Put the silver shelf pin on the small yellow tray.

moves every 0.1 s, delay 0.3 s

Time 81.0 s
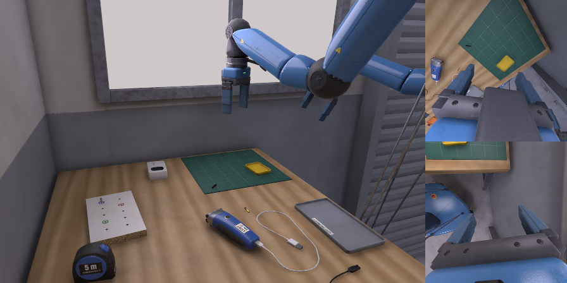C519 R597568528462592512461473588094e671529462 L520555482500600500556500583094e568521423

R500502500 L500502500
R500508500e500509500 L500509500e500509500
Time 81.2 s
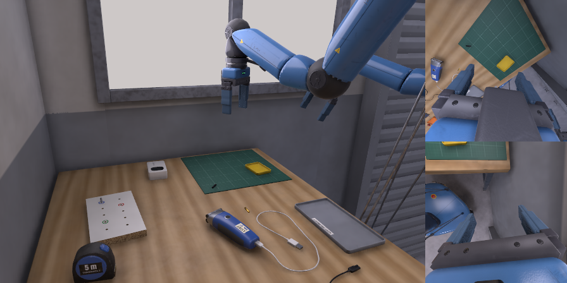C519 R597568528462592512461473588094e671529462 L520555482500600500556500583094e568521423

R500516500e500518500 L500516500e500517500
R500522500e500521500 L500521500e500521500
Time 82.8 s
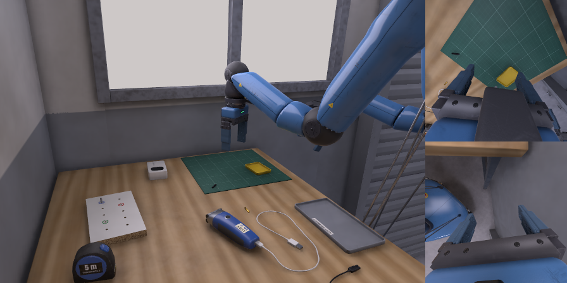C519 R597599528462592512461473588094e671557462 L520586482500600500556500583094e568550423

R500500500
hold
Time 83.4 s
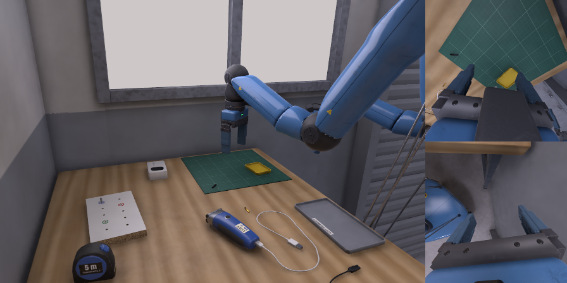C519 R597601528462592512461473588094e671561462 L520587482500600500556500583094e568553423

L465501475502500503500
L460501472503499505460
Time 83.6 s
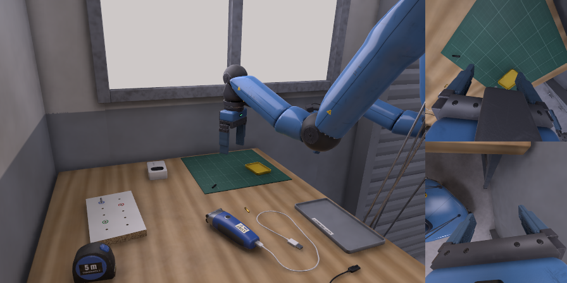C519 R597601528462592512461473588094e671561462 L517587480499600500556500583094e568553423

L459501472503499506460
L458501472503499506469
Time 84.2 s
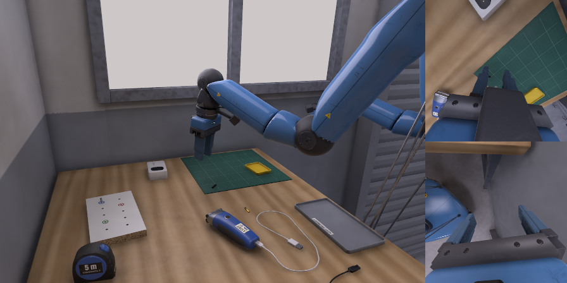C519 R597601528462592512461473588094e671561462 L492588463489599507555500584032e561554416

L458500471504499507500
L458500472504499508500
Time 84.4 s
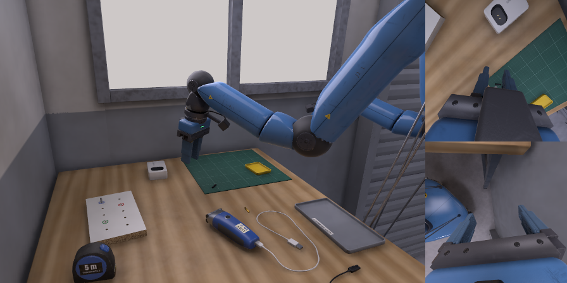C519 R597601528462592512461473588094e671561462 L482588457485598510555500584032e558553413

L458500472504500507500
L458501471504500507500
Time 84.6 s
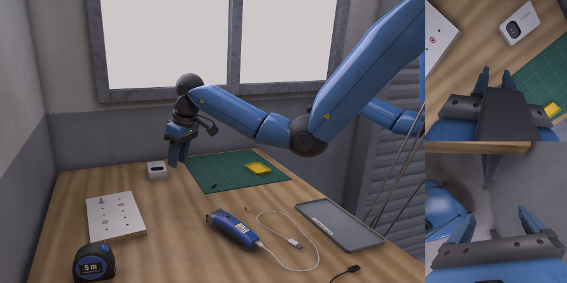C519 R597601528462592512461473588094e671561462 L473588451479597513554500584032e555552410

L457501472504499507500
L458502472504499506500
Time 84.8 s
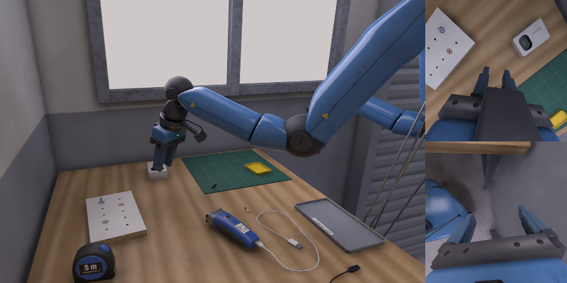C519 R597601528462592512461473588094e671561462 L463588445474595516554500584032e552551408

L458502473503499506500
L460503475503500505500
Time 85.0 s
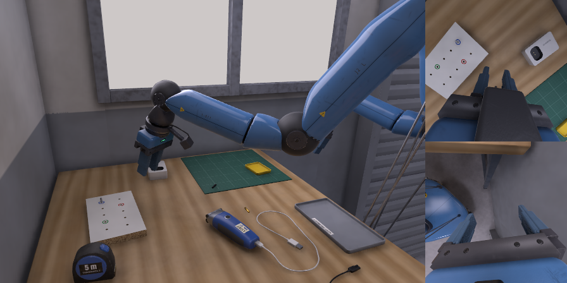C519 R597601528462592512461473588094e671561462 L454589438470593519554500584032e548549405

L465505478502500504500
L475506485501499503500
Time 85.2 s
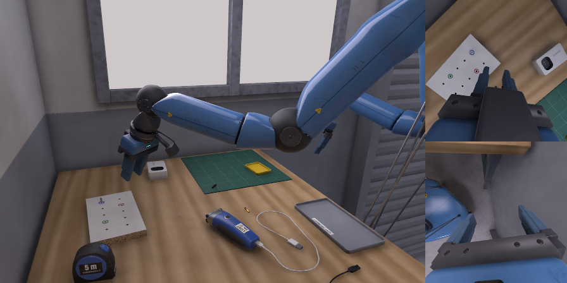C519 R597601528462592512461473588094e671561462 L444589432466591522553500585032e543547402

L485506492501499502500
L493504497
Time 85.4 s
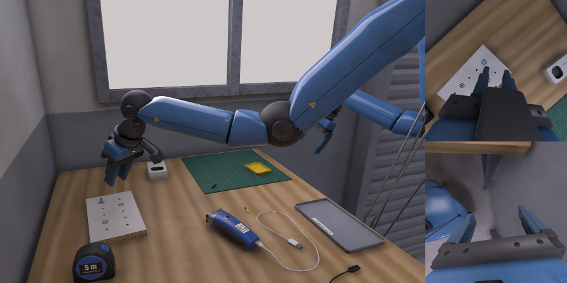C519 R597601528462592512461473588094e671561462 L435590427463590524553499585032e537543400

L499501500500500501500
hold
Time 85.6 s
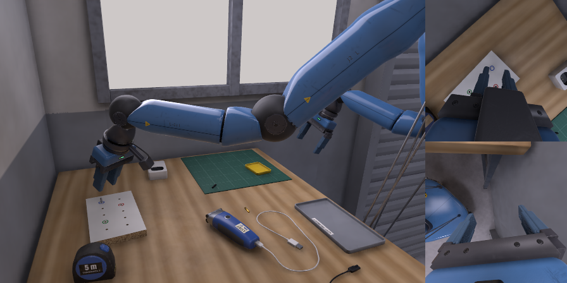C519 R597601528462592512461473588094e671561462 L430592424461589524553500585032e533539399

hold
L497506501500500500492
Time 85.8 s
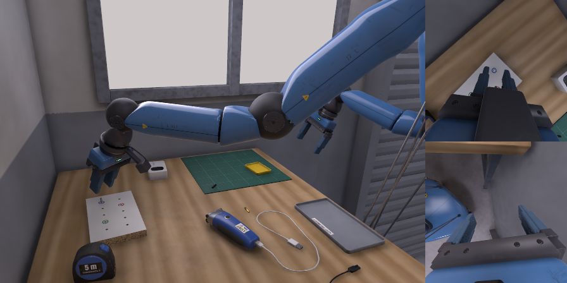C519 R597601528462592512461473588094e671561462 L429593423460588525553500585032e532538398

L495512501
L495515501
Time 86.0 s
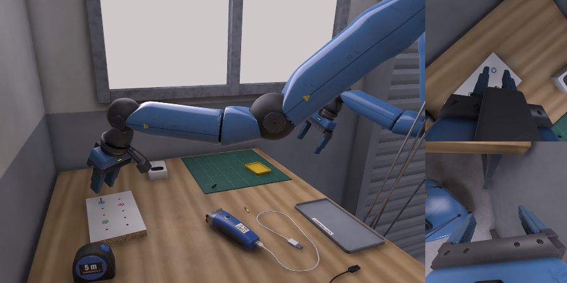C519 R597601528462592512461473588094e671561462 L430593423460588525553500585032e532538398

L497517501
L499513501
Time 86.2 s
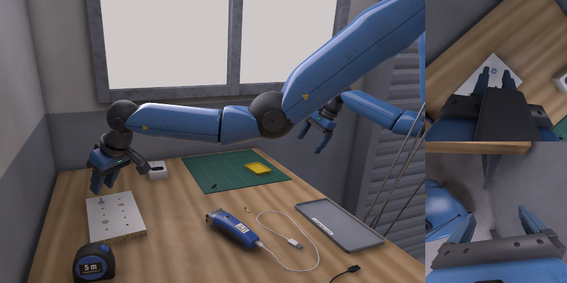C519 R597601528462592512461473588094e671561462 L429594424460588525553500585032e532537398

L500509500
L500504500
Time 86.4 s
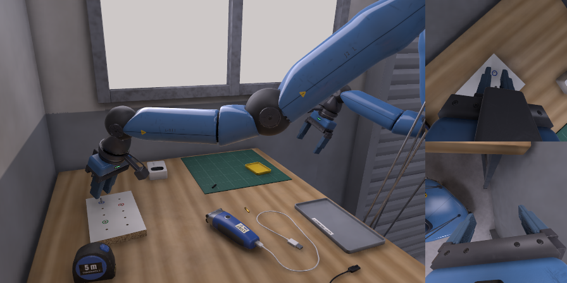C519 R597601528462592512461473588094e671561462 L428598424460588525553500585024e530536399

hold
hold
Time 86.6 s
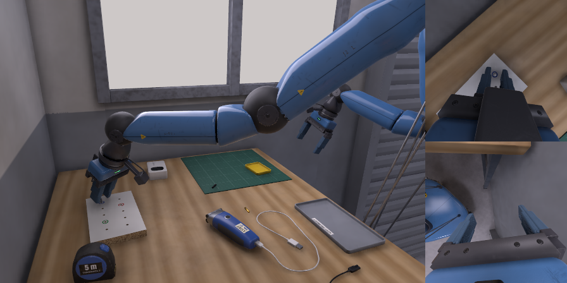C519 R597601528462592512461473588094e671561462 L428601424460588525553500585024e529535399

L501500500500500500476
hold
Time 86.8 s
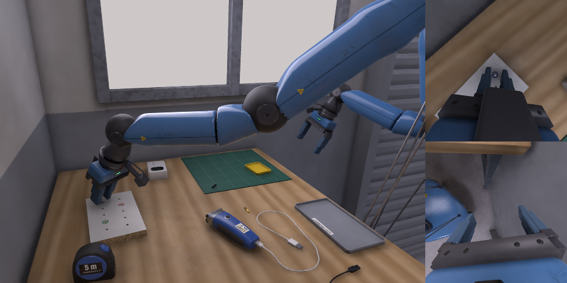C519 R597601528462592512461473588094e671561462 L427602424460588525553500585024e529534399

hold
hold
hold
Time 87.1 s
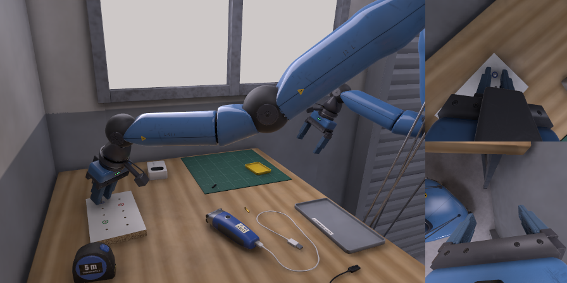C519 R597601528462592512461473588094e671561462 L428602424460588525553500585024e529534399

hold
L500497500
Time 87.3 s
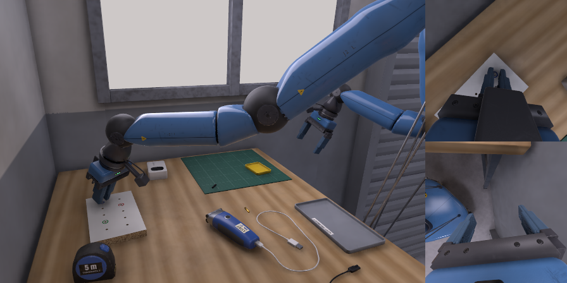C519 R597601528462592512461473588094e671561462 L428602424460588525553500585007e529535399

L500493500
L500487500
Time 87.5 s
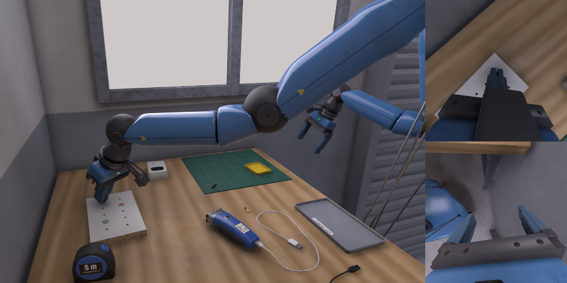C519 R597601528462592512461473588094e671561462 L428602424460588525553500585004e529535399

L500483500
L500485500
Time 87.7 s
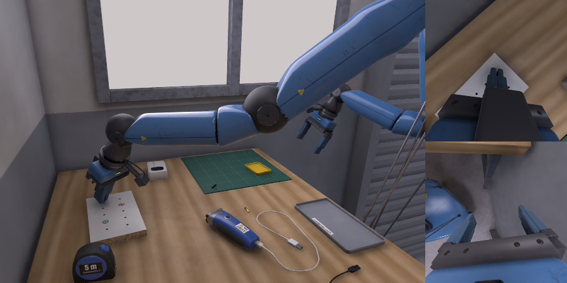C519 R597601528462592512461473588094e671561462 L428601424460588525553500585004e529535399

hold
L500498500
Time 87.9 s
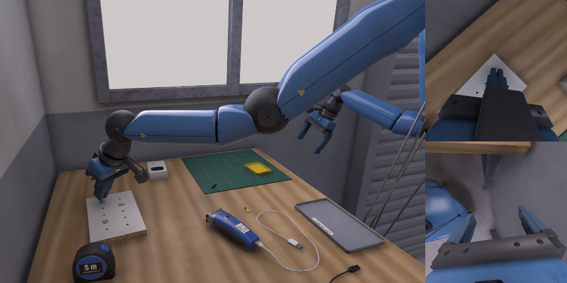C519 R597601528462592512461473588094e671561462 L428599424460588525553500585004e530535399

hold
hold
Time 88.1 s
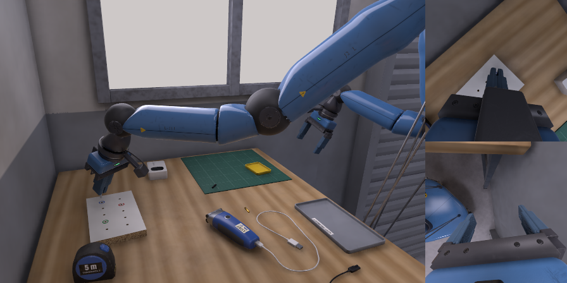C519 R597601528462592512461473588094e671561462 L428595424460588525553500585004e530536399

L507495503
L516490508500501500500
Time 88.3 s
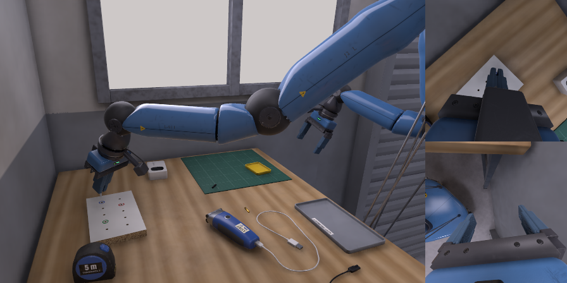C519 R597601528462592512461473588094e671561462 L428595424460588525553500585004e530536399

L527489515
L536490521500501500500
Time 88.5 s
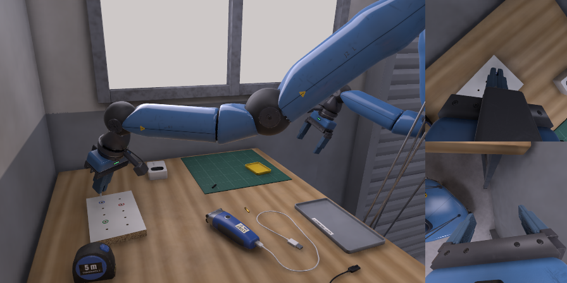C519 R597601528462592512461473588094e671561462 L428594424460588525553500585004e530536399

L542493524500502499500
L544496526
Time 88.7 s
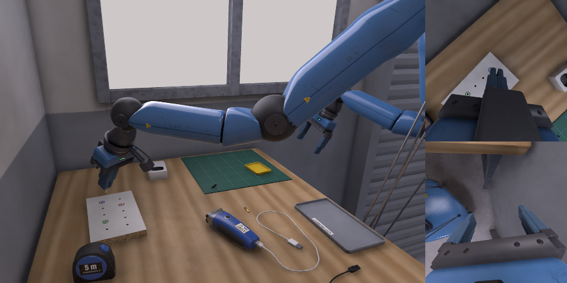C519 R597601528462592512461473588094e671561462 L432592426460588525553500585004e533539399

L545499526500502499500
L545500526
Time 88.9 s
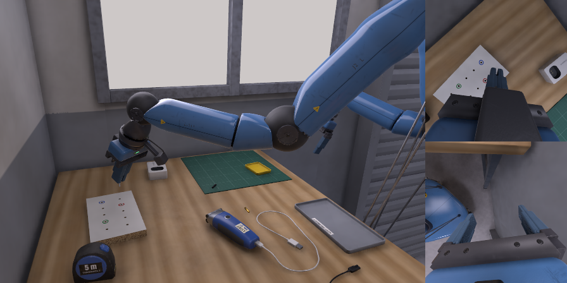C519 R597601528462592512461473588094e671561462 L441590431460588525554500584004e540545400

L544500526500502500500
L545501526500502499500
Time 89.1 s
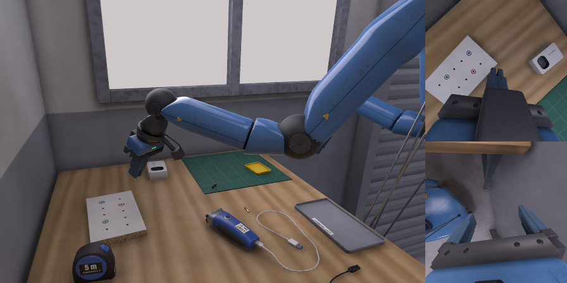C519 R597601528462592512461473588094e671561462 L451589437461589525555500584004e548550402

L545501525500502499500
L545500526500503499500
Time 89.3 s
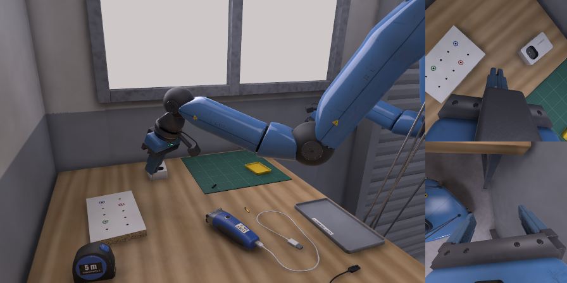C519 R597601528462592512461473588094e671561462 L461589442462589526556500583004e556554402

L545500526500503499500
L544500525
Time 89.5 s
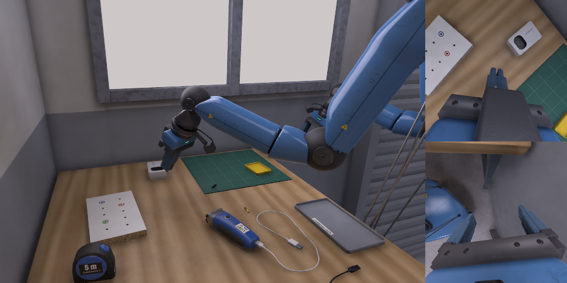C519 R597601528462592512461473588094e671561462 L471589448462589526557500582004e563557403

L544501525500502499500
L545501526500503499500
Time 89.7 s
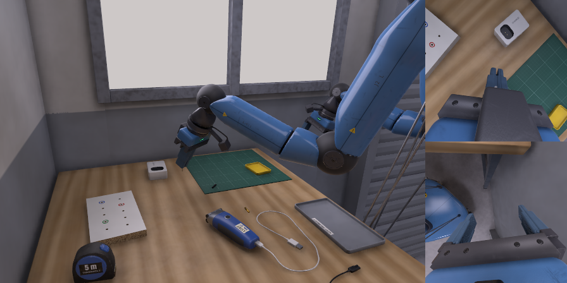C519 R597601528462592512461473588094e671561462 L481589453463589527559500581004e569560403

L545500526
L544500525500502500500
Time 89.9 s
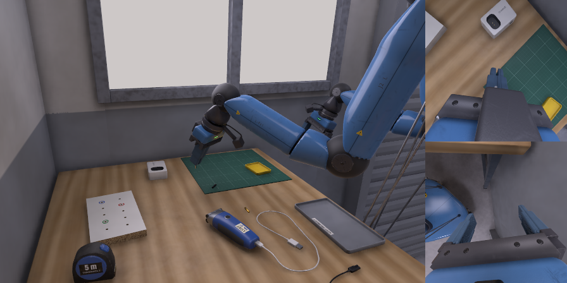C519 R597601528462592512461473588094e671561462 L491589459464589527560500580004e575561402

L544500525500503499500
L544501525
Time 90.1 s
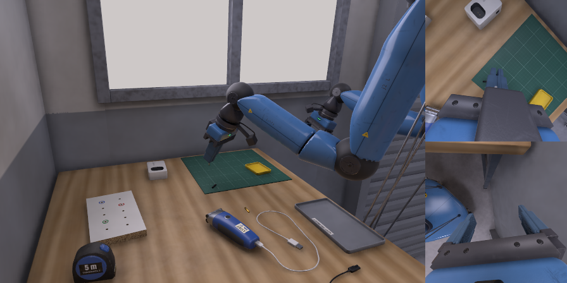C519 R597601528462592512461473588094e671561462 L501589464465589527561500579004e580562401

L545503525500502499500
L544504525
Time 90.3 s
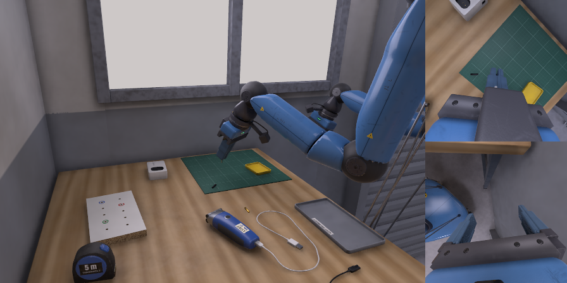C519 R597601528462592512461473588094e671561462 L511589470465589528563500578004e584563400

L540508523500502500500
L535512520
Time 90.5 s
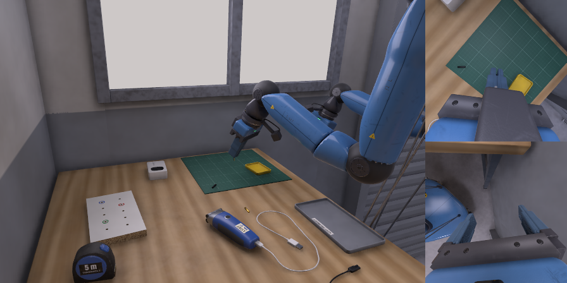C519 R597601528462592512461473588094e671561462 L521590475466590528563500577004e587563400

L525513514
L514511508
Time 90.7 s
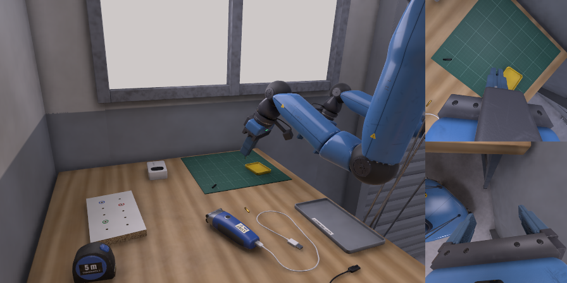C519 R597601528462592512461473588094e671561462 L531591481466590528564500577004e590564399

L506506504
L502502501
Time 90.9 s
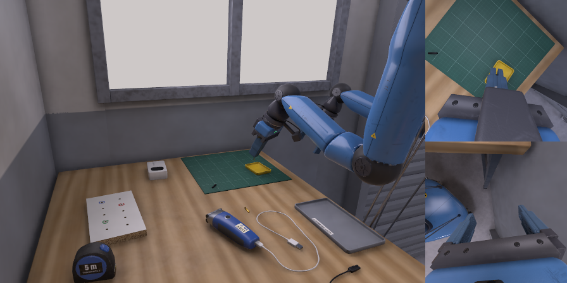C519 R597601528462592512461473588094e671561462 L538594485466590529565501576004e591564399

L500500500500501499500
hold
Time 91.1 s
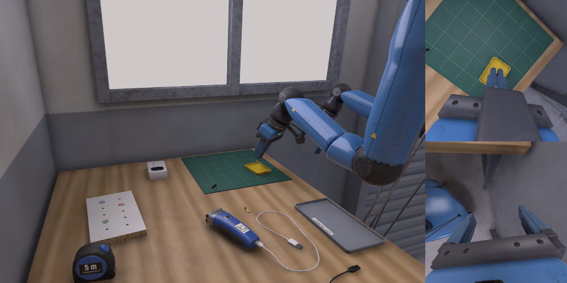C519 R597601528462592512461473588094e671561462 L540596486466590529565500576004e592564399

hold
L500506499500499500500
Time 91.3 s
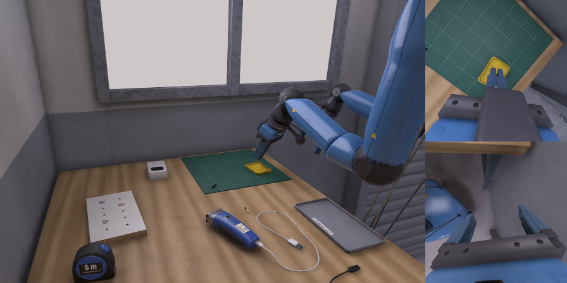C519 R597601528462592512461473588094e671561462 L541596486467590529565500576004e592564399

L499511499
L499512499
